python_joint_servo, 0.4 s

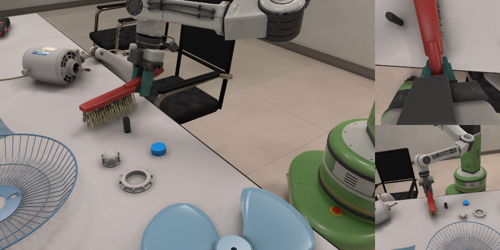R joints -82 67 91 96 -50 -86 -72, 762 286 45, 16 26 -95, 85 -53 0, 26. Torso joints 369. Camera 488 1099 469, 14 -83 -54, -99 -17 0
arm.servo_j([-1.437, 1.165, 1.584, 1.677, -0.876, -1.504, -1.260])
arm.gripper.move(0.026)
torso.move(0.369)

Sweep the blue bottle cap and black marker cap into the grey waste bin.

arm.servo_j([-1.562, 1.146, 1.625, 1.751, -0.837, -1.503, -1.274])
arm.gripper.move(0.000)
